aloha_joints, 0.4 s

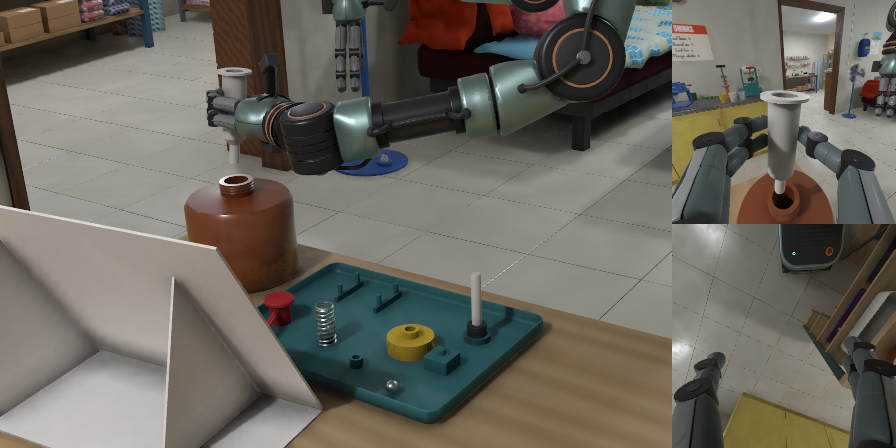R joints 15 -6 98 -7 -113 -91, 487 -202 199, 0 0 -100, 0 100 0, 126, tips 0 -75 146, 12 74 147, -12 74 147. L joints 9 17 72 110 -59 -15, 596 181 261, 59 -81 -3, -80 -58 -12, 27, tips 0 21 145, 12 -23 146, -12 -23 146. Torso joints 931. Base. Camera 238 1530 645, 16 -91 -38, -99 -14 -7
[0.162, 0.300, 1.253, 1.919, -1.033, -0.269, 0.21, 0.000, 0.021, 0.145, 0.012, -0.023, 0.146, -0.012, -0.023, 0.146, 0.263, -0.113, 1.705, -0.119, -1.968, -1.587, 1.00, 0.000, -0.075, 0.146, 0.012, 0.074, 0.147, -0.012, 0.074, 0.147, 0.931, 0.000, 0.000, 0.000]

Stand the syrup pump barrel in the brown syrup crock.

[0.159, 0.258, 1.187, 1.980, -0.976, -0.266, 0.10, 0.000, 0.002, 0.137, 0.012, -0.009, 0.142, -0.012, -0.009, 0.142, 0.263, -0.113, 1.705, -0.119, -1.967, -1.587, 1.00, 0.000, -0.075, 0.146, 0.012, 0.074, 0.147, -0.012, 0.074, 0.147, 0.931, 0.000, 0.000, 0.000]
